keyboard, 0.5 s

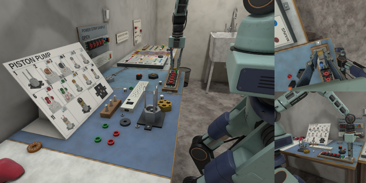R 232 321 1017, -1 100 0, 96 0 -29, 22. Base. Camera 368, -1 44 90, 100 3 0

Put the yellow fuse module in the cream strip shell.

> f2 z15
